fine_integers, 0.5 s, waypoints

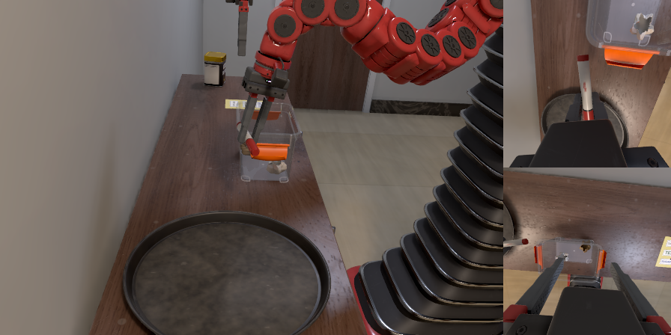R 659 36 292, 0 0 -100, 0 -100 0, 80. L 643 279 163, 23 4 -97, -95 -20 -24, 16. Camera 687 1103 533, -6 -88 -47, -100 4 6
65860,3585,29155,31398,-14,-10,8000,64252,27922,16277,-22969,18579,-2352,1575

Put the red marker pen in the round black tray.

65796,3636,29051,31402,-1,-10,8000,64999,44718,9071,-25803,14644,-1662,0
